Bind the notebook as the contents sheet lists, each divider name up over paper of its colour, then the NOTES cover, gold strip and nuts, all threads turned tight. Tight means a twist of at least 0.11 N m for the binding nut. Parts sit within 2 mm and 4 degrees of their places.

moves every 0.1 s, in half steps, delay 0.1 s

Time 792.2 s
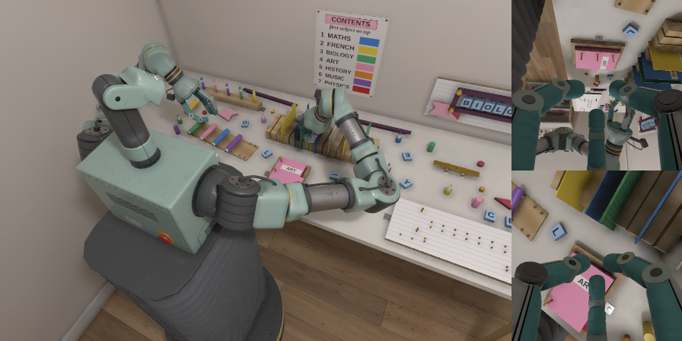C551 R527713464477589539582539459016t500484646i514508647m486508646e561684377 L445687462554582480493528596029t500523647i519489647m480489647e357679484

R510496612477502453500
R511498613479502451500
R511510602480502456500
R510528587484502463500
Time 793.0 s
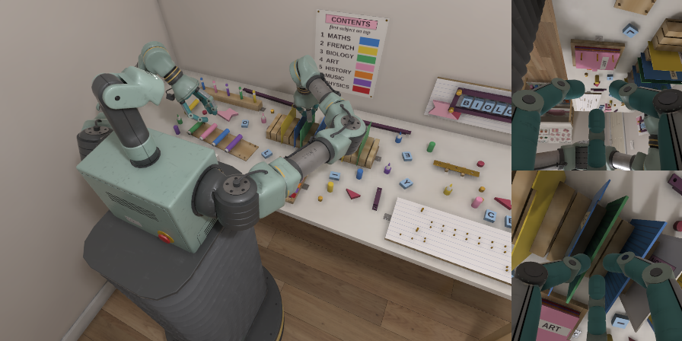C551 R531721489511597521589500455016t500484646i514508647m486508646e546670409 L444687462554582480493529596029t500523647i519489647m480489647e357679484

R503540503
hold
hold
hold
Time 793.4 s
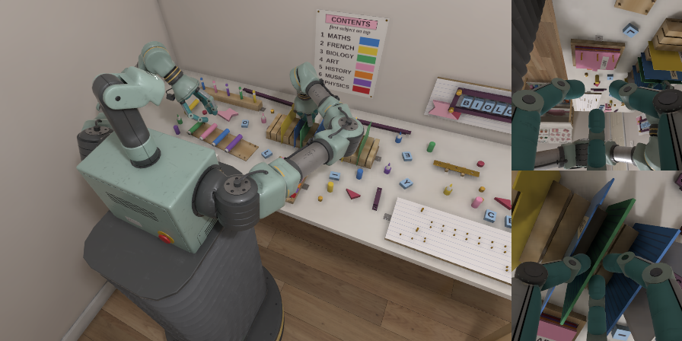C551 R531727490511597522589500455016t500484646i514508647m486508646e545672409 L444687462554582480493529596029t500523647i519489647m480489647e357679484

hold
hold
R500498497
hold
hold
R502498496
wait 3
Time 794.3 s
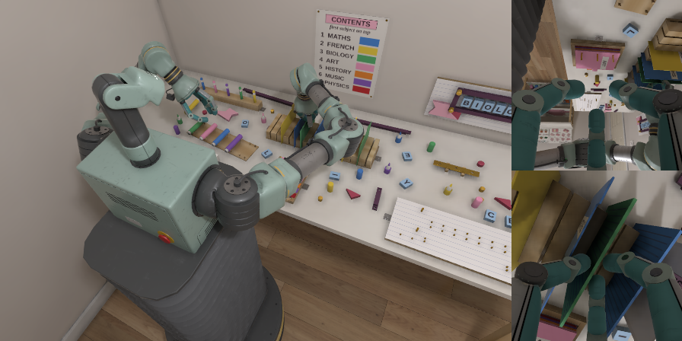C551 R531727490511597522589500455016t500484646i514508647m486508646e546672409 L444687462554582480493529596029t500523647i519489647m480489647e357679484

R500502497t500503500i496498500m503498500
R500504497t500504500i495497500m504498500
R500506497t500504500m504498500
R500504497t500504500i495497499m504497500
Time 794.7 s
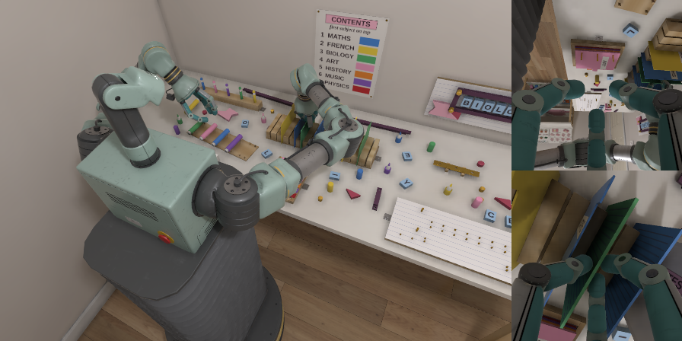C551 R531728489511597522589500455008t500487646i510506647m489507647e546673409 L444687462554582480493529596029t500523647i519489647m480489647e357679484

Rt500504500i495497499m504497500
Rt500499500i495497500m504497500
Rt500501500i497498500m501499500
Rt500505498i497497497m504497497
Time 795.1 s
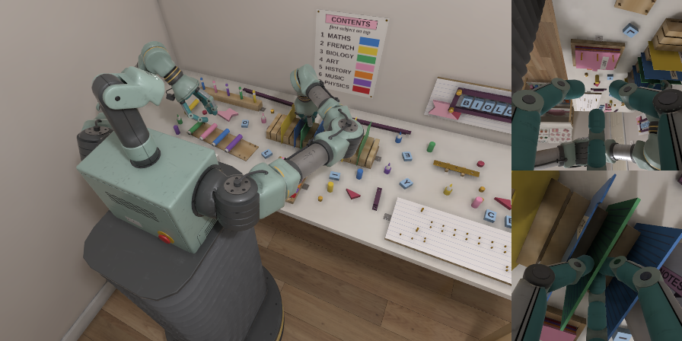C551 R531728489511597522589500455004t500487647i506505648m492505647e546673409 L444687462554582480493529596029t500523647i519489647m480489647e357679484

Rt500509496i493495494m508495494
R500494497t500510495i491493493m511494493
R499472499m509494494
R499444496
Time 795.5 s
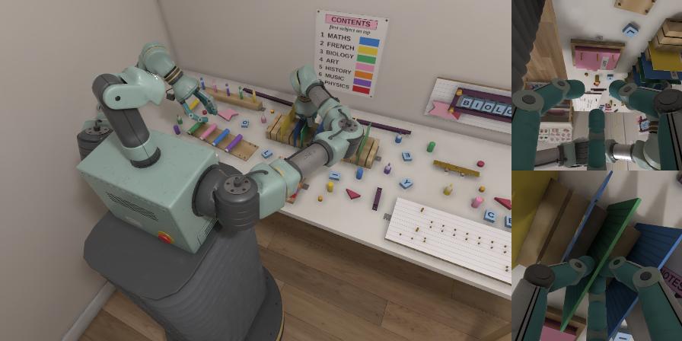C551 R531728489511597522589500455001t500489646i506504646m493504646e546673409 L444687462554582479493529596029t500523647i519489647m480489647e357679484

R497408491m509494494
R493380484
R489362477
R484358466501500501500
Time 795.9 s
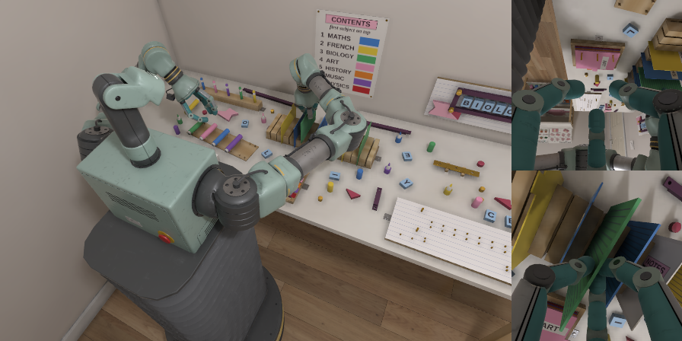C551 R531712488511597522589500455001t500489646i506504646m494504646e547663408 L444687462554582479493529596029t500523647i519489647m480489647e357679484

R482378449505500511500
R479408432511500523500e544484445
R480450420517500536500
R480486415521500543500
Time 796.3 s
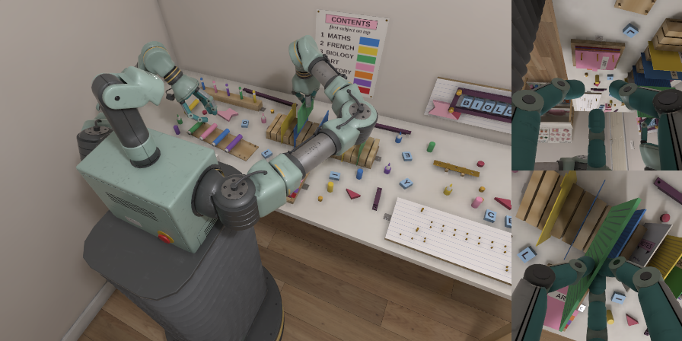C551 R527697480502596526589510455001t500489646i506504646m494504646e553657401 L444687462554582479493529596029t500523647i519489647m480489647e357679484

R481510413523500547500
R483518412523500547500
R481522413524498549500
R481522413524498549500
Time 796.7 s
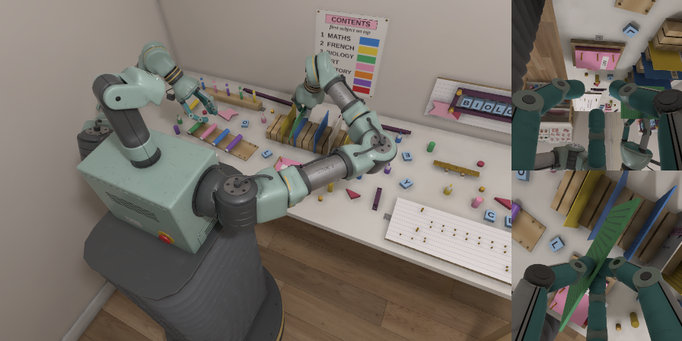C551 R524699467479590538583537458001t500489646i506504646m494504646e562670384 L445687462554582479493529596029t500523647i519489647m480489647e357679484

R481524413524498549500
R481524413524500549500
R481528416524500549500
R482532420524500549500
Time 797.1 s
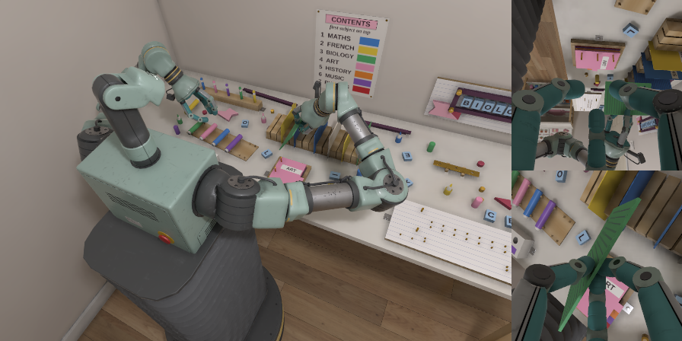C551 R520703455457576549571562465001t500489646i506504646m494504646e564683363 L445687462554582479493529596029t500523647i519489647m480489647e357679484

R485542429524498549500e484574372
R488552437524498549500
R490560446524498549500
R491566450524500549500
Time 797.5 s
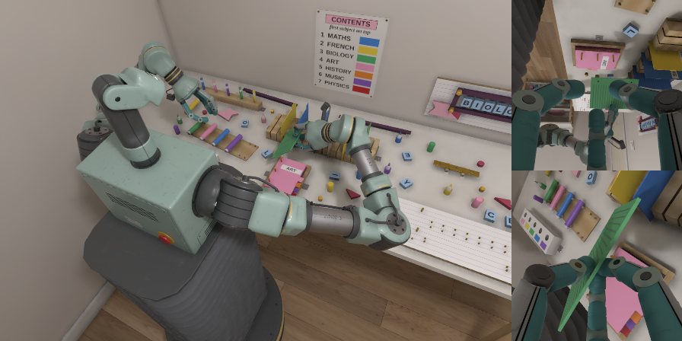C551 R517709445440556557552582476001t500489646i506504646m494504646e561694344 L445687462554582480493529596029t500523647i519489647m480489647e357679484

R493568452523500547500
R493570452523502547500
R493568452523500547500
R493568455523500547500
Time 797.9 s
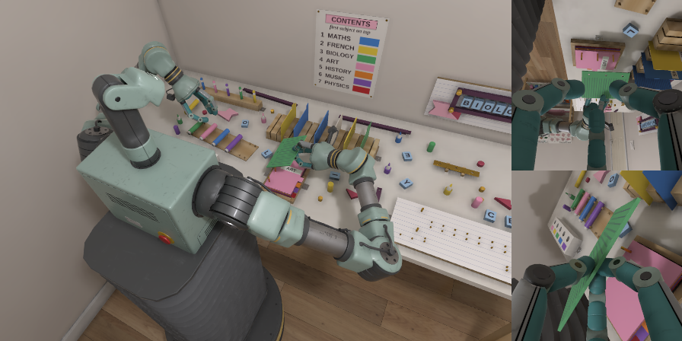C551 R516719438429532562530594486001t500489646i506504646m494504646e554705331 L445687462554582480493529596029t500523647i519489647m480489647e357679484

R494566462520500539500
R494564470516502532500
R495556480
R495548489
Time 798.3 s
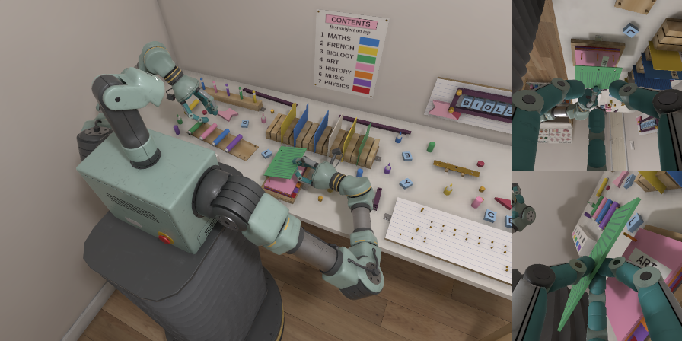C551 R516729433425512565512599496001t500489646i506504646m494504646e545716326 L445687462554582480493528596029t500523647i519489647m480489647e357679484

R496530496503500503500
hold
hold
hold
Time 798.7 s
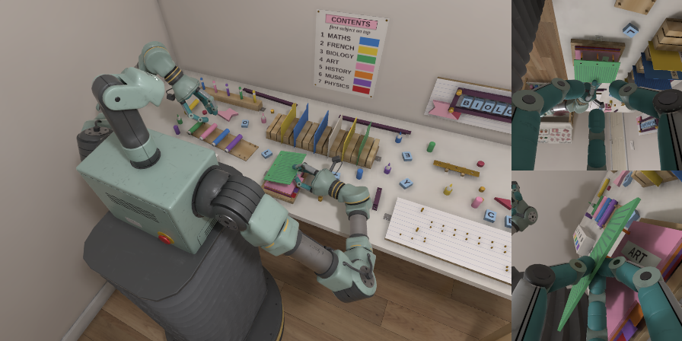C551 R515733433425510565511599497001t500489646i506504646m494504646e543718326 L445687462554582480493528596029t500523647i519489647m480489647e357679484

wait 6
R499502499
R499506499500502500500
R499510499
R499510499
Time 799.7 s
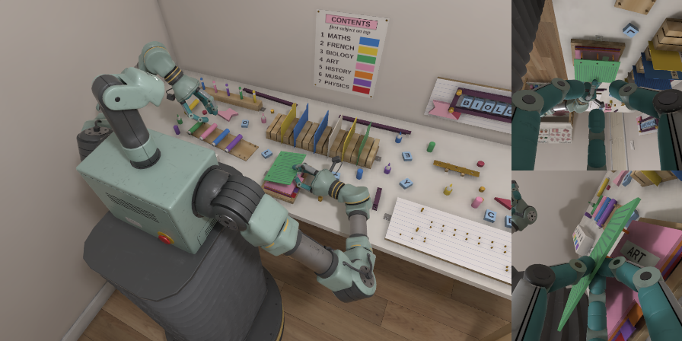C551 R515734433425510565511599497001t500489646i506504646m494504646e542718326 L445687462554582480493528596029t500523647i519489647m480489647e357679484

R499510499
R497512500
R496516498499500499500
R494518500499500496500
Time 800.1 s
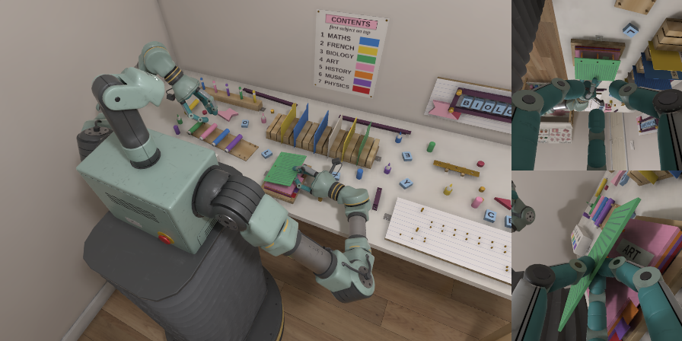C551 R515736433425510566511599496001t500489646i506504646m494504646e542719327 L445687462554582480493528596029t500523647i519489647m480489647e357679484

R497514500
R497508500
hold
hold
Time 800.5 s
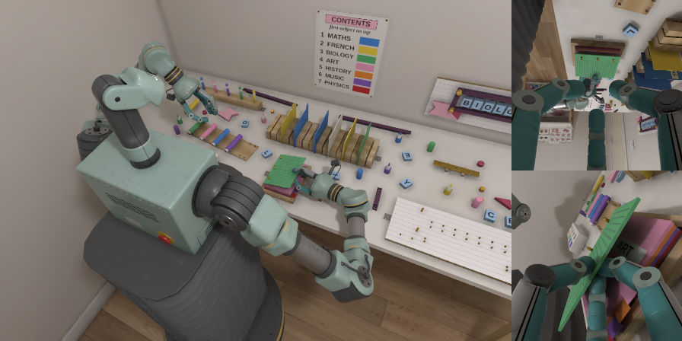C551 R515739433426512566512599496001t500489646i506504646m494504646e541719327 L445687462554582480493528596029t500523647i519489647m480489647e357679484

hold
Rt500507497i493495496m507495496
Rt500502499i498498499m502498499
Rt500499500i501500500m499500500
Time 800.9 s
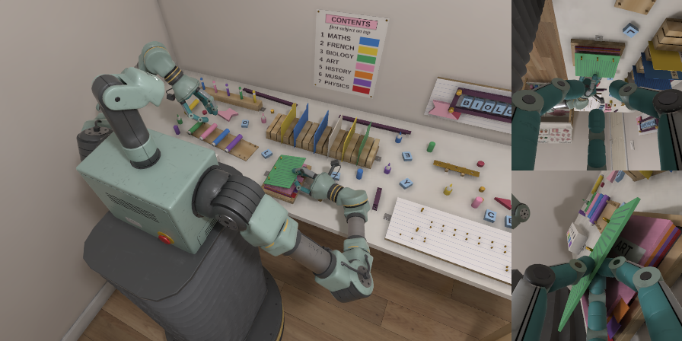C551 R515739433426512566513599496001t500489647i506504646m494504646e541719327 L445687462554582480493528596029t500523647i519489647m480489647e357679484

Rt500498500i502501500m498501500
Rt500497500i503502500m497502500
Rt500496500i504502500m496502500
Rt500497500
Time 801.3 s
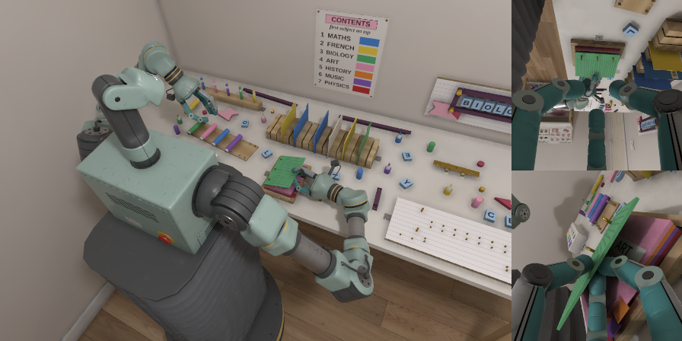C551 R515739433426512566512599496007t500486647i508506646m491506646e541719327 L445687462554582480493528596029t500523647i519489647m480489647e357679484

Rt500500499
R500496497
R513492490497500494500
R530482482493500487500
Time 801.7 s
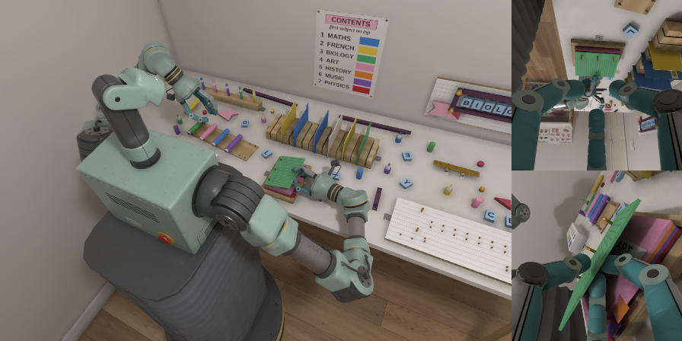C551 R515739433426512566512599496011t500485646i511507646m489507646e542719327 L445687462554582480493528596029t500523647i519489647m480489647e357679484

R542456477488500476500
R546432479484500466500
R550416489480500458500
R554412501477500456500i502501500
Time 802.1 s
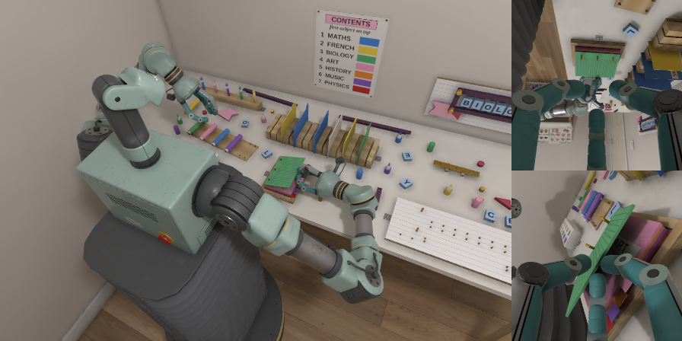C551 R521733430428525564524596490012t500485646i511507646m488508646e550707323 L445687462554582480493528596029t500523647i519489647m480489647e357679484

R563422514477500453500t500499500m499500500
R570434525476500451500
R577444532476500451500
R580448535475502450500i501500500m499500500
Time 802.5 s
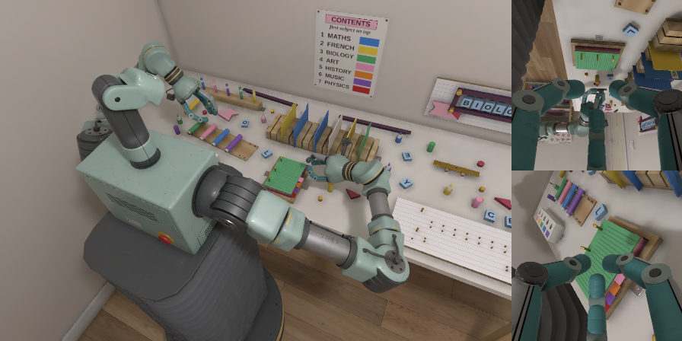C551 R531722432437550559547585478014t500484646i513508646m488508646e560692328 L445687462554582480493528596029t500523647i519489647m480489647e357679484

R581450536475502450500
R581452536475502450500
R581454539475502450500
R581458545475502450500
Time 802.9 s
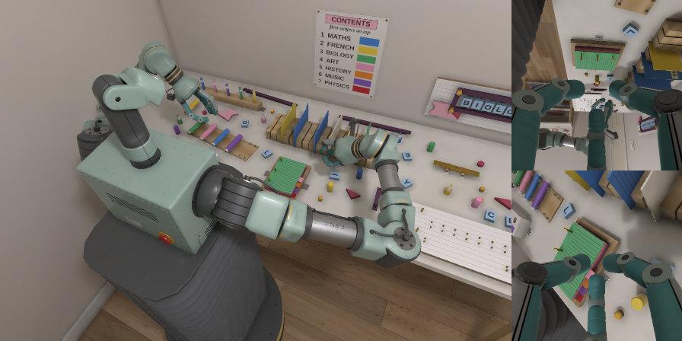C551 R544716437453572551567567468015t500484646i513508646m487508646e565684340 L445687462554582480493528596029t500523647i519489647m480489647e357679484

R583468553476502451500
R587478563475502450500
R589488570475502450500
R590492575475502450500
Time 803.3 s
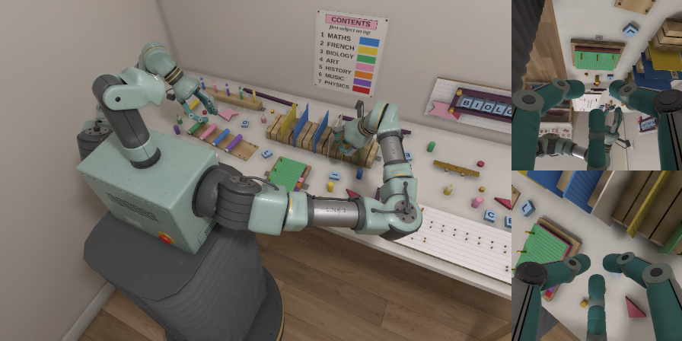C551 R558713445474588540581543459015t500484646i513508646m487508646e567678356 L445687462554582480493528596029t500523647i519489647m480489647e357679484

R590494577476500448500
R588500576477500450500
R579516569479500454500
R566534558481500463500
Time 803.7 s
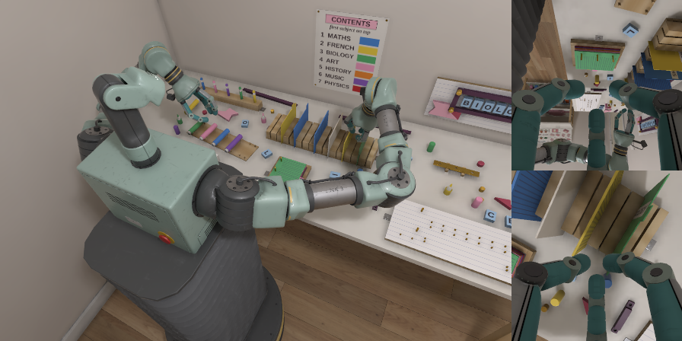C551 R573713457497596528588516455015t500484646i513508646m487508646e565671373 L445687462554582480493528596029t500523647i519489647m480489647e357679484

R544552541488500476500
R526562525
R512560513499500493500
R505552506
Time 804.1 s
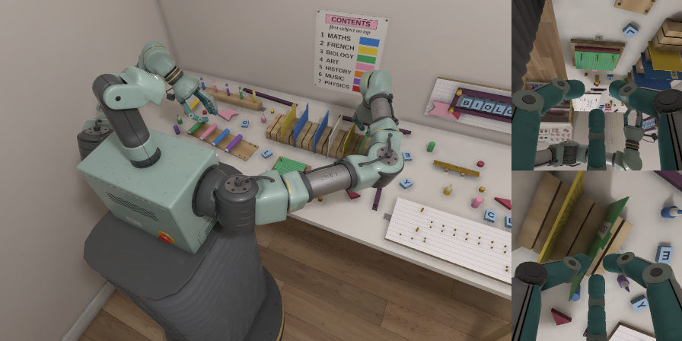C551 R580721463510597521589501455015t500484646i513508646m487508646e562672381 L445687462554582480493528596029t500523647i519489647m480489647e357679484

R501534501
hold
R497506500
hold
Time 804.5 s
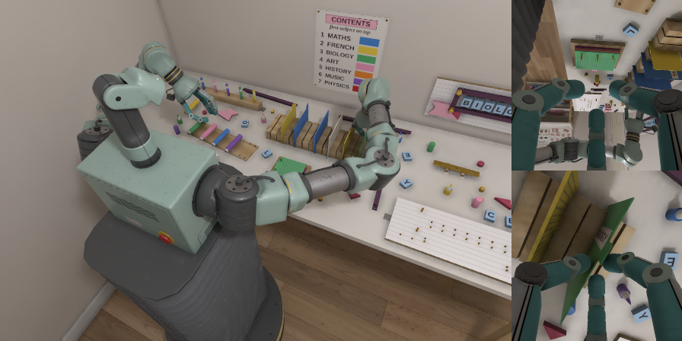C551 R581727464511597522589500455015t500484646i513508646m487508646e562675382 L445687462554582480493528596029t500523647i519489647m480489647e357679484

hold
hold
R499500499t500503500i497498500m503498500
R499502499t500504500i496497500m504498500
R499504499
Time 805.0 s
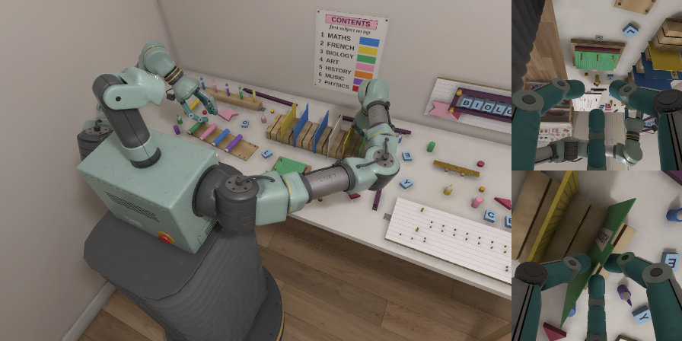C551 R581727464511597522589500455012t500486646i512507647m488507646e562675382 L445687462554582480493528596029t500523647i519489647m480489647e357679484

Rt500504500i496497500m504498500
Rt500504500i496498500m504498500
Rt500504500i495498500m504498500
R497498497t500499500i495497500m502499500
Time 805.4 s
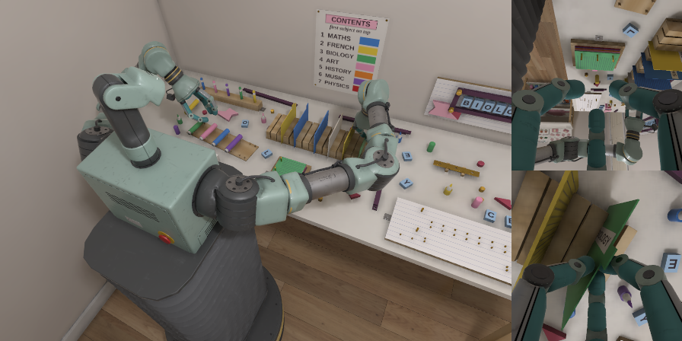C551 R581728464511597522589500455003t500490647i508505647m492505647e561675382 L445687462554582480493528596029t500523647i519489647m480489647e357679484

Rt500502498i496497497m503497497
Rt500506497i493495494m507495495
R499494499t500509496i490494492m511494493
R499472499e497496508
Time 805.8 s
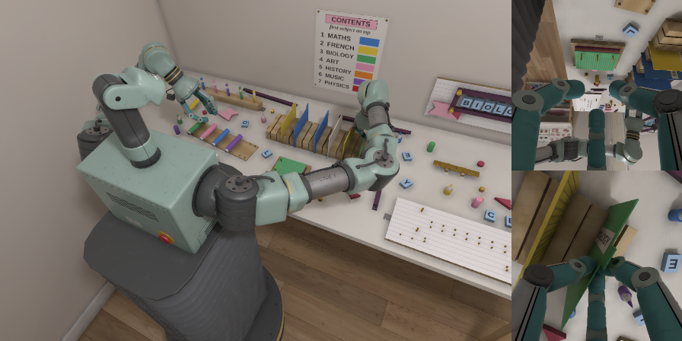C551 R581728464511597522589500455001t500490646i506504646m493504646e561675382 L445687462554582480493528596029t500523647i519489647m480489647e357679484

R497446497
R495410494
R492382486
R488364478
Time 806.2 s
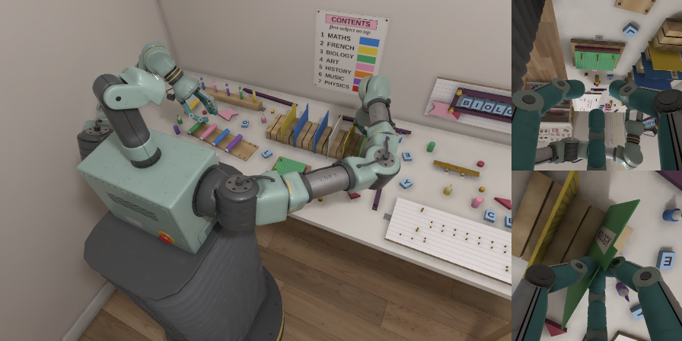C551 R581720464511597522589500455000t500491646i506504646m494504646e562671381 L445687462554582480493529596029t500523647i519489647m480489647e357679484

R481360468501500501500
R464378459504500510500
R446404452509500521500
R428446447515500533500
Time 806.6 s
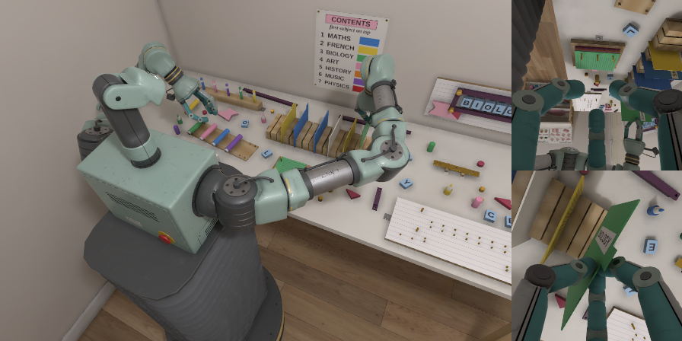C551 R578700460509597523589502455000t500491646i506504646m494504646e565661377 L445687462554582480493528596029t500523647i519489647m480489647e357679484

R418482445520500542500
R412508445521500546500e512566425
R411518447523500547500e508574424
R409522448523498547500
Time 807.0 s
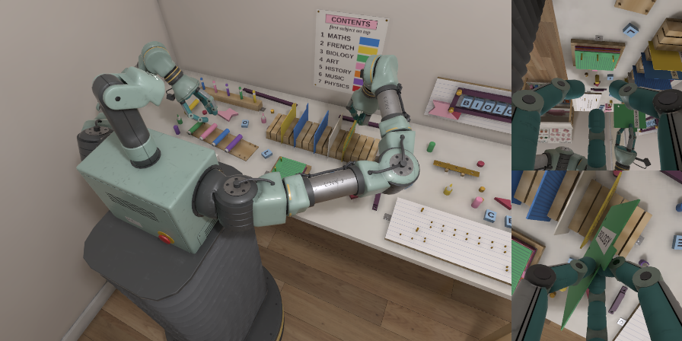C551 R565697452489594533586525456000t500491646i506504646m494504646e567668365 L445687462554582479493529596029t500523647i519489647m480489647e357679484

R408524449524498546500
R407524448524498549500
R407524448524500549500
R409526451524500549500
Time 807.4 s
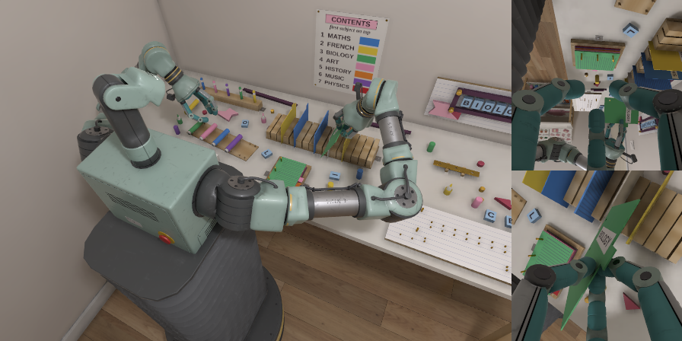C551 R550701445467583544577551462000t500491646i506504646m494504646e567678351 L445687462554582479493529596029t500523647i519489647m480489647e357679484

R412532454524500549500
R418542462524498549500
R424552470523500547500
R430560475523500547500
